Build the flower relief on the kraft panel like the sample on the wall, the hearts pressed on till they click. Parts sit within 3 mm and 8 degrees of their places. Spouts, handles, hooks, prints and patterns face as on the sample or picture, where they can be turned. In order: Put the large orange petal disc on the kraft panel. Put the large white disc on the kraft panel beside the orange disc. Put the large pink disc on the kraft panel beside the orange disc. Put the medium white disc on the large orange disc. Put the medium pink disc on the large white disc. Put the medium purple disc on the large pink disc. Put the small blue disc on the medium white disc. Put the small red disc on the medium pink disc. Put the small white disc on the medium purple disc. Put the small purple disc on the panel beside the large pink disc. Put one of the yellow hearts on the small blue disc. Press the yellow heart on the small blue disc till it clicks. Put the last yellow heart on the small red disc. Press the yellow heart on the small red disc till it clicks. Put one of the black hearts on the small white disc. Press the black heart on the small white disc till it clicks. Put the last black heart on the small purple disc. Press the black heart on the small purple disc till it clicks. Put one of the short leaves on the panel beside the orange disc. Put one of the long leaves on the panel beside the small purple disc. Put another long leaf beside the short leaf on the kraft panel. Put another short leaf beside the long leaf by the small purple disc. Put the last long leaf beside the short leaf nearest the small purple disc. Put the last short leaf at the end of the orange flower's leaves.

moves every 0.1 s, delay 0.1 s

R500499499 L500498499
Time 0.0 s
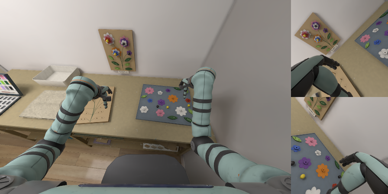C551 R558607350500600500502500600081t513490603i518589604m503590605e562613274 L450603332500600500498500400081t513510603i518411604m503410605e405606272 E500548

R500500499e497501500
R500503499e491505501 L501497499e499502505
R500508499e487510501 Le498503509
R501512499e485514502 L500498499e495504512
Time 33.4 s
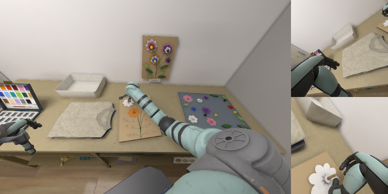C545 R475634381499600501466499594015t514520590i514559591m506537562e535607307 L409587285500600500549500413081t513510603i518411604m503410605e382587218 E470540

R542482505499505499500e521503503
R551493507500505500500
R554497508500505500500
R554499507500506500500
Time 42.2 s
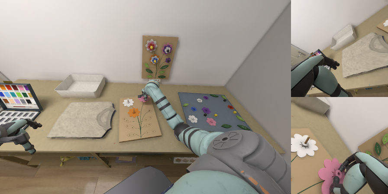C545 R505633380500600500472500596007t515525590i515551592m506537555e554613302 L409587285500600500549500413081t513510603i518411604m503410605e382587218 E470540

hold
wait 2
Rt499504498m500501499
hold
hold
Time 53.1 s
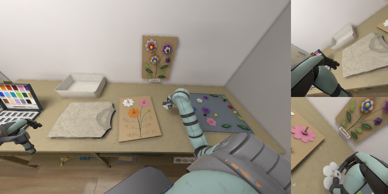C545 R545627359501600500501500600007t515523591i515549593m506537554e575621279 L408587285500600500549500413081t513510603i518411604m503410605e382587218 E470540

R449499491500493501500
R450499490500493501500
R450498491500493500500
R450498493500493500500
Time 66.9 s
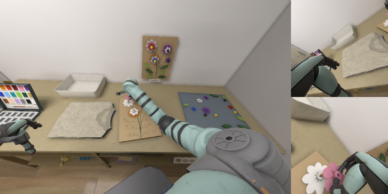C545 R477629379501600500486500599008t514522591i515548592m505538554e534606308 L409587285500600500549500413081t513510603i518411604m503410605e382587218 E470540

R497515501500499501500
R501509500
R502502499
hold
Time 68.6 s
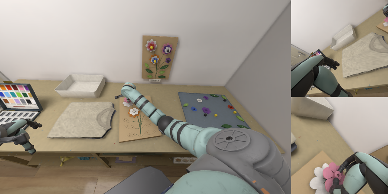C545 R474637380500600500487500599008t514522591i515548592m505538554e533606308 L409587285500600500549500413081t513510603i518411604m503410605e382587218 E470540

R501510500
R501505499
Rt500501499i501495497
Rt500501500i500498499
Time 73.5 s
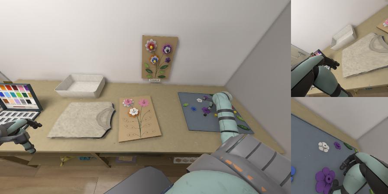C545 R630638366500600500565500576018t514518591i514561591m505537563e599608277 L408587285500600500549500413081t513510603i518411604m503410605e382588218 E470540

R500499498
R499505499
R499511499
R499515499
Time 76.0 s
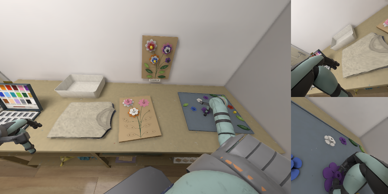C545 R630648366500600500565500576008t514521590i515548592m505537561e597610276 L408587285500600500549500413081t513510603i518411604m503410605e382587218 E470540

hold
Rm500500497
hold
R500498499
R500496499m500500498
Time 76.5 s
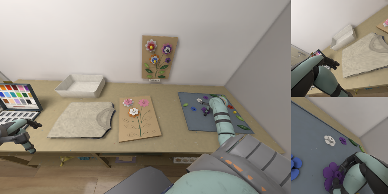C545 R630648366500600500565500576008t514522591i516548592m505537557e597610276 L408587285500600500549500413081t513510603i518411604m503410605e382587218 E470540

R500490499
R499483499
R495472499500499500500e506495501
R489463500500498500500
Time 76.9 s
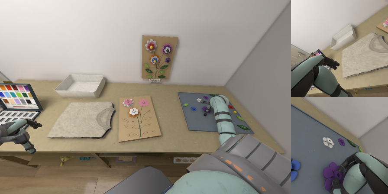C545 R629645366500600500565500576008t514522591i516548592m505537555e597609276 L408587285500600500549500413081t513510603i518411604m503410605e382587218 E470540

R473467502500495500500
R458476504500491500500
R451483504500490501500
R448487504500490501500
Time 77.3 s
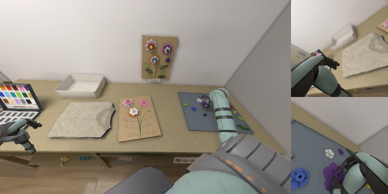C545 R618632368501600500558499581008t514522591i516548592m505537555e597609278 L408587285500600500549500413081t513510603i518411604m503410605e382587218 E470540

R448490505500489500500
R447492505500489500500
R448494504500490501500
R448496505500489501500
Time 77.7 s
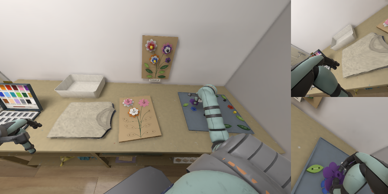C545 R595627370501600500545499589008t514522591i516548592m505537555e591613281 L408587285500600500549500413081t513510603i518411604m503410605e382587218 E470540

R447497505500489501500
R447498504500489501500
R448499505500489501500
R448499505500490500500
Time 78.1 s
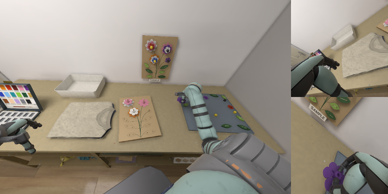C545 R572627373500600500529500596008t514522591i516548592m505537555e583615286 L408587285500600500549500413081t513510603i518411604m503410605e382587218 E470540

R448498504500490500500
R448498504500489501500e481499515
R449498505500489501500
R449498505500489501500
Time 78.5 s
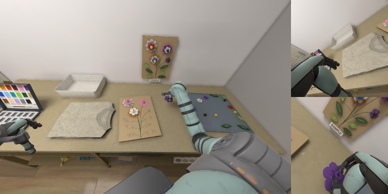C545 R549627376500600500514500599008t514522591i516548592m505537555e573616292 L409587285500600500549500413081t513510603i518411604m503410605e382587218 E470540

R448499504500489501500
R448499504500490500500
R449498505500490500500
R450498505500489501500
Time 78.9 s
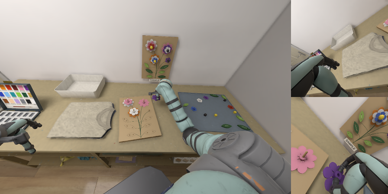C545 R525627378501600500497500600008t514522591i516548592m505537555e563615299 L409587285500600500549500413081t513510603i518411604m503410605e382587218 E470540

R458503503501491501500
R469508502501494501500
R484513501500496501500
R495514500
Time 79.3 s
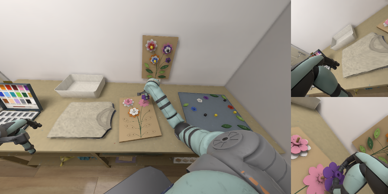C545 R507629380500600500484500599008t514522591i516548592m505537555e554612303 L409587285500600500549500413081t513510603i518411604m503410605e382587218 E470540

R500509499
hold
hold
hold
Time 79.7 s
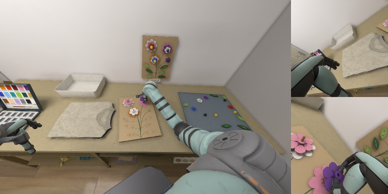C545 R505634381500600500483500598008t514522591i516548592m505537555e554613303 L409587285500600500549500413081t513510603i518411604m503410605e382587218 E470540

R502500499500501500500
R502503500
R501504500500501500500
R501503499
R501502499
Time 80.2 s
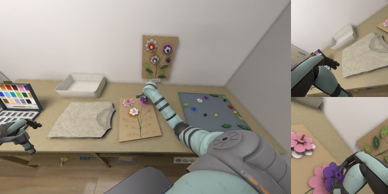C545 R505635381500600500484500599008t514522591i516548592m505537555e554613303 L409587285500600500549500413081t513510603i518411604m503410605e382587218 E470540

R501500499
hold
hold
R500506499
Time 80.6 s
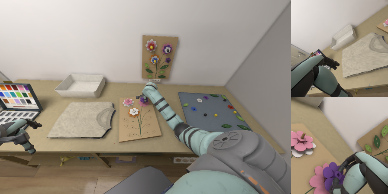C545 R506636381500600500484500599008t514522591i516548592m505537555e554613302 L409587285500600500549500413081t513510603i518411604m503410605e382587218 E470540

R500513499
R501513499
R501510499
R501505499
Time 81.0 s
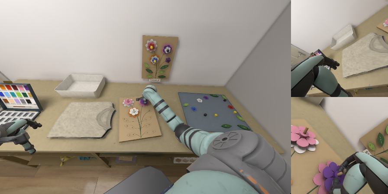C545 R506641381500600500484500599008t514522591i516548592m505537555e555614301 L409587285500600500549500413081t513510603i518411604m503410605e382587218 E470540

Rt500501499i500496498m500501499
Rt500501500i500499500m500500499
Rt500499500i500501500m500499500
Rm500499501
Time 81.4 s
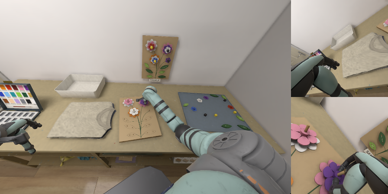C545 R506642381500600500484500599008t515522591i515549592m505537554e555614301 L409587285500600500549500413081t513510603i518411604m503410605e382587218 E470540

Rt499498500i500502500m500500501
Rt499497500i500502500
Rt499494500i499507500m500500501
Rt500497499i499510499m500500504
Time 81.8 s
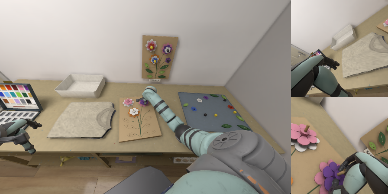C545 R506642381500600500484500599012t514519591i515551592m505537555e555614301 L409587285500600500549500413081t513510603i518411604m503410605e382587218 E470540

Rt500500499i498510499m500500505
Rt500503500i499504500m500500505
R500497499t501504500i500499500
R500489499m500500502
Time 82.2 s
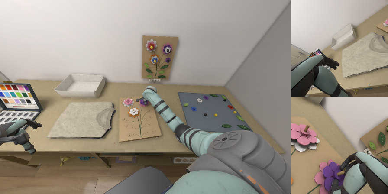C545 R506642381500600500484500599017t514519590i514560591m505536561e555614301 L409587285500600500549500413081t513510603i518411604m503410605e382587218 E470540

R501479499t501500500i500499500e500495506
R503468499t500499500i500501500
R509462499
R526472497500502500500
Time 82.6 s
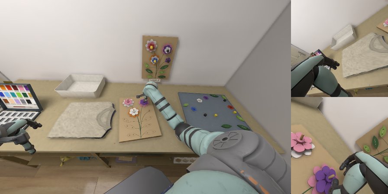C545 R507632381500600500484500599016t514519590i514559591m505536562e555613303 L409587285500600500549500413081t513510603i518411604m503410605e382587218 E470540

R542487495500503500500
R550495494500503500500
R552498494500504500500
R551499494500504499500
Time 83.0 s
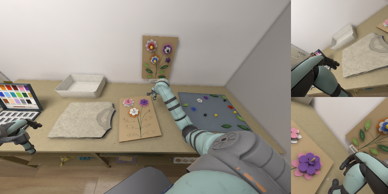C545 R525627379499600500488500599016t514519590i514560591m505536562e563614300 L409587285500600500549500413081t513510603i518411604m503410605e382587218 E470540

R550499494500503499500
R549499494500503500500
R550499494500504500500
R550498494500504499500
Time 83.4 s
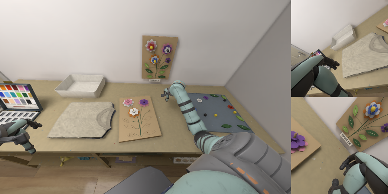C545 R547627376499600500494499600016t514519590i514560591m505536562e577614293 L409587285500600500549500413081t513510603i518411604m503410605e382588218 E470540

R550498494500503499500
R550499494500503500500
R550500494500504500500
R550502493500504500500
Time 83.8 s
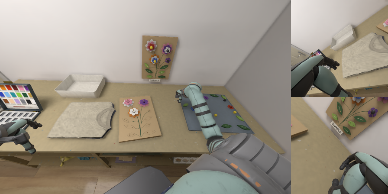C545 R569627374499600501499499600016t514519590i514560591m505536562e588612286 L408587285500600500549500413081t513510603i518411604m503410605e382588218 E470540

R549504493500503499500
R549507494500503499500
R548510494500504500500
R545511494500504500500
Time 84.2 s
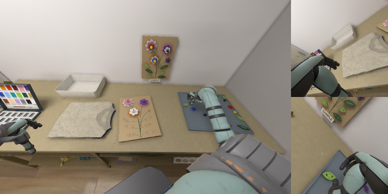C545 R592630371499600500504500600016t514519590i514560591m505536562e597609279 L408587285500600500549500413081t513510603i518411604m503410605e382588218 E470540

R539512495500503499500
R523514496
R509514498
R501508499
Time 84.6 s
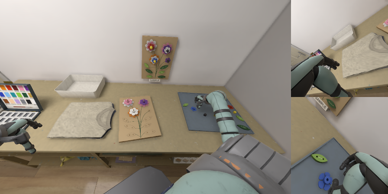C545 R605637369500600500507500600016t514519590i514560591m505536562e600607275 L408587285500600500549500413081t513510603i518411604m503410605e382588218 E470540

hold
R499498499
hold
R500499499
R500505499
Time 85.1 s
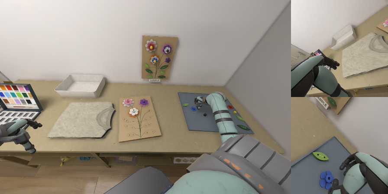C545 R605639369500600500507500600016t514519590i514560591m505536562e600608274 L408587285500600500549500413081t513510603i518411604m503410605e382588218 E470540

R500511499
R499515499e492507500
R499517499
R500514499
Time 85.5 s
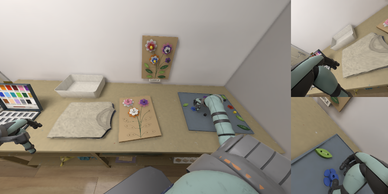C545 R605645369500600500507500600016t514519590i514560591m505536562e598610274 L408587285500600500549500413081t513510603i518411604m503410605e382588218 E470540

R500509498
hold
R500499499
Rt500503500i500497500
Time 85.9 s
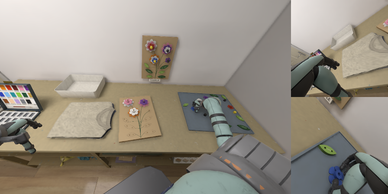C545 R605648369500600500507500600016t514519590i514560591m505536562e597611274 L408587285500600500549500413081t513510603i518411604m503410605e382587218 E470540

Rt500505500i500495500
hold
Ri500495500
Ri500495500
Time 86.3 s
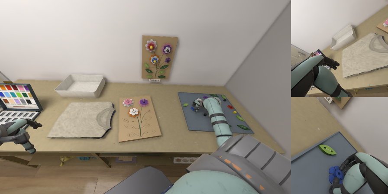C545 R605648369500600500507500600010t514523590i514555591m505536562e597611274 L408587285500600500549500413081t513510603i518411604m503410605e382587218 E470540

Rt500502500i500495500
Rt500499500i500499500
Rt500501498i500498498m500500499
R500499499t500502498m500500497
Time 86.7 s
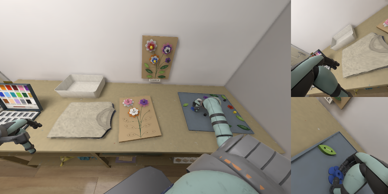C545 R605648369500600500507500600009t514523591i515553592m505536562e597611274 L408587285500600500549500413081t513510603i518411604m503410605e382587218 E470540

Rt501505499i501496499
Rt501504499m500500497
Rm500500497
Rt500502499i500498499
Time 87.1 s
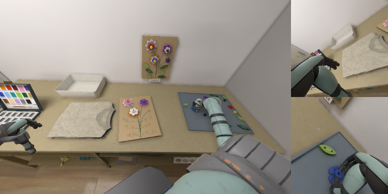C545 R605648369500600500507500600007t515524590i515552591m505536558e597611274 L408587285500600500549500413081t513510603i518411604m503410605e382587218 E470540

Rm500501498
R500498499t500501500
R500495499m500500501
R500489499m500500501
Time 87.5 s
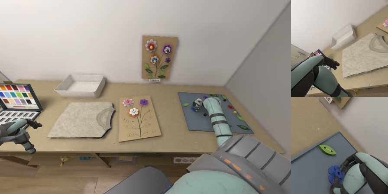C545 R605648369500600500507500600008t515525590i515552591m505537556e597611274 L408587285500600500549500413081t513510603i518411604m503410605e382588218 E470540

R499482498
R494470498
R486462497500499500500
R470467495500498500500
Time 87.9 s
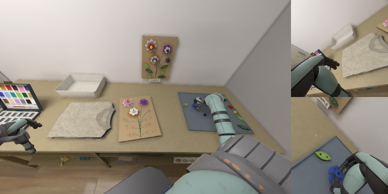C545 R603638369500600500507500600008t515524591i515552591m505537557e599609274 L408587285500600500549500413081t513510603i518411604m503410605e382587218 E470540

R455477494500497500500
R449483493500497501500t500502499e487508506
R447487492499497501500t500503499i501496499
R446490493499496500500m500500499
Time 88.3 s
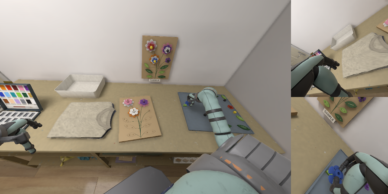C545 R584629367500600500503500600008t515524590i515552591m505537557e597610275 L408587285500600500549500413081t513510603i518411604m503410605e382588218 E470540

R446493493500496500500t500504499m500500498
R446496492500496501500i500496498
R446497492500496501500
R446498492500496501500m500500499
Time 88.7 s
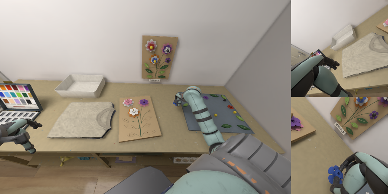C545 R560627364501600500497500600007t514525591i515552592m505537555e589614279 L408587285500600500549500413081t513510603i518411604m503410605e382587218 E470540

R446498492500497501500e469511511
R446498492500497500500
R446499493500496500500
R447499493500496501500
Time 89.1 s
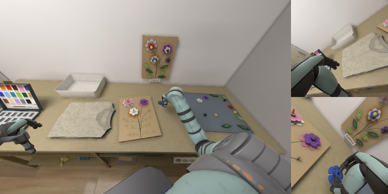C545 R536627361501600500492500600007t514525591i515552591m505537554e577618284 L409587285500600500549500413081t513510603i518411604m503410605e382587218 E470540

R447498492500496501500
R447498492500496500500
R447498492500496500500
R447499492500497501500
